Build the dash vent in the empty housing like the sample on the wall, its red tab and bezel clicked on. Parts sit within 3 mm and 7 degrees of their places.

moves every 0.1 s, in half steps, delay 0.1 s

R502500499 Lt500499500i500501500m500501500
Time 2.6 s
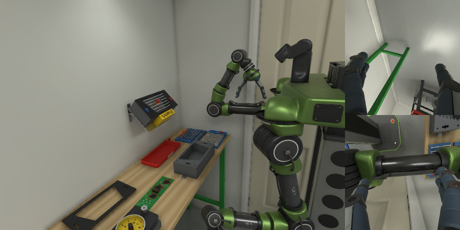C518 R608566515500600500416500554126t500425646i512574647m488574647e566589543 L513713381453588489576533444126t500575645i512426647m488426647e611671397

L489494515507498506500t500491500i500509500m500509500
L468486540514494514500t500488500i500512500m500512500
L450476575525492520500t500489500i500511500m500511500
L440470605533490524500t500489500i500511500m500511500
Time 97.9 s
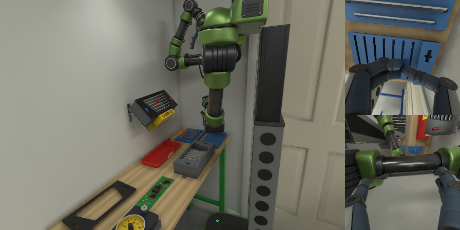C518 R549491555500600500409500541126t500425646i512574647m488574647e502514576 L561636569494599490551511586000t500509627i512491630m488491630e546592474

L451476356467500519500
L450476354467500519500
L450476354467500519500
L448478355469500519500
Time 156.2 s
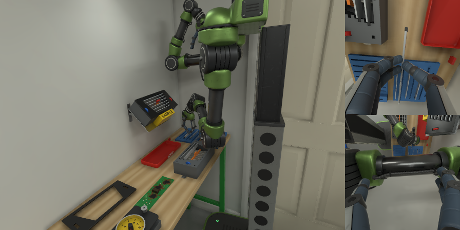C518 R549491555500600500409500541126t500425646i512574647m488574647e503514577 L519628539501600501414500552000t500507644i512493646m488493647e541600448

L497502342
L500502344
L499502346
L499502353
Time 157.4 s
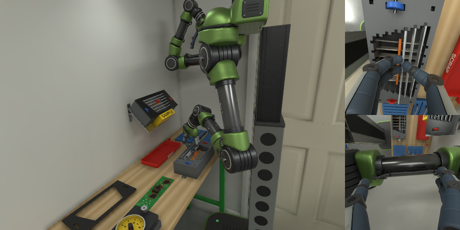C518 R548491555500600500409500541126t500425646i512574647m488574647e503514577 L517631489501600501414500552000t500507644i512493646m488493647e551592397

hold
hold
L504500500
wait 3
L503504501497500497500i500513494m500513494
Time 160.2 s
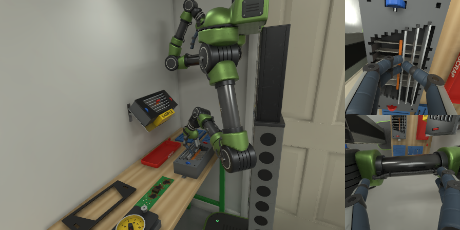C518 R548491555500600500409500541126t500425646i512574647m488574647e503514577 L517635488502600497415504552000t500508645i512493646m488493647e550593398

Lt500502500i500497500m500497500
Lt500502500i500497500m500497500
hold
hold
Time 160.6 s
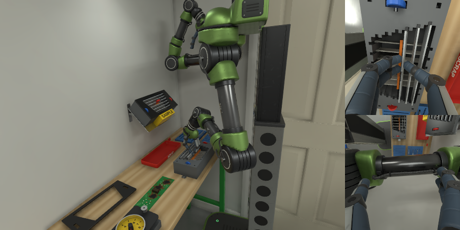C518 R548491555500600500409500541126t500425646i512574647m488574647e503514577 L517635488502600497415504552004t500511645i512490647m488490647e550593398

Li500498500m500498500
Lt500501501
L504498499
hold
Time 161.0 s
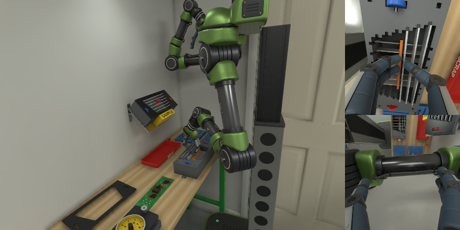C518 R548491555500600500409500541126t500425646i512574647m488574647e503514577 L517635488502600497415504552007t500512645i512488647m488488647e550593398

L506496498t500501500
hold
hold
hold
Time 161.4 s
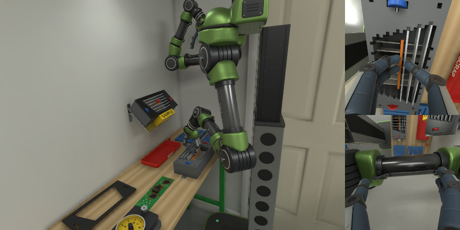C518 R548491555500600500409500541126t500425646i512574647m488574647e503514577 L518634488502600497415504552008t500513646i512488647m488488647e550593398

L505482507
L507466519
L516464552
L522478584499500498500
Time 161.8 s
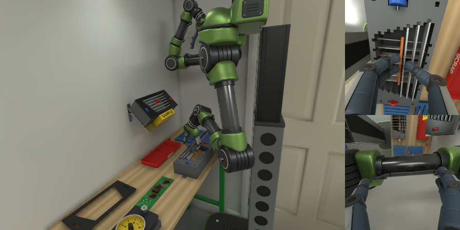C518 R548491555500600500409500541126t500425646i512574647m488574647e503514577 L519630491502600497415504552008t500513645i512488647m488488647e548594401

L530494617
L532502633
L536504643499498498500
L536504645
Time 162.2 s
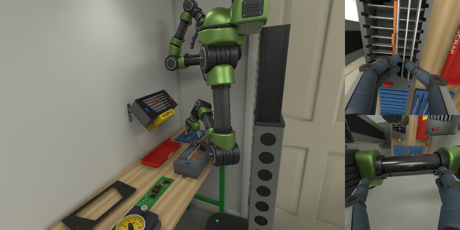C518 R548491555500600500409500541126t500425646i512574647m488574647e502514576 L524630512503600496415505552008t500513645i512488647m488488647e543600423

L536504645500498496500
L536506643
L533512642
L534520639
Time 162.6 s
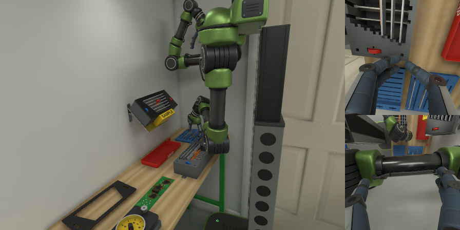C518 R549491555500600500409500541126t500425646i512574647m488574647e502514576 L530631537505600496414507551008t500513645i512488647m488488647e542600448

L534530639
L535538635502500499500
L532542627
L528542611
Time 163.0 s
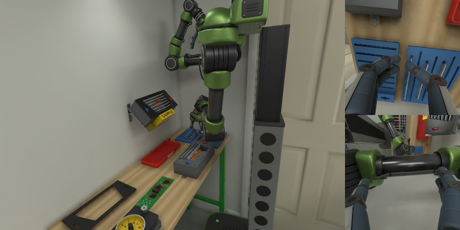C518 R549491555500600500409500541126t500425646i512574647m488574647e502514576 L536637561505600495414507551008t500513645i512488647m488488647e544594469

L520540586
L515538561
L508526533
hold
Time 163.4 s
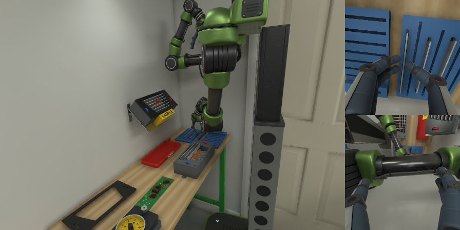C518 R549491555500600500409500541126t500425646i512574647m488574647e502514576 L539644574505600496414507551008t500513645i512488647m488488647e545589481

hold
hold
hold
hold
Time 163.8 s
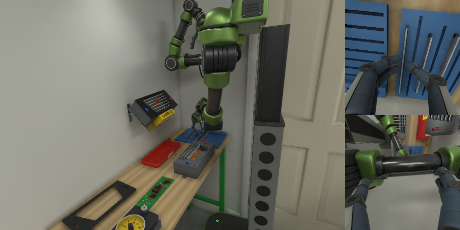C518 R549491555500600500409500541126t500425646i512574647m488574647e502514576 L539644574506600496414507551008t500513645i512488647m488488647e545588481

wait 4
L499508496
L499516496
L499524496
L501522497t500496500i500504500m500505500
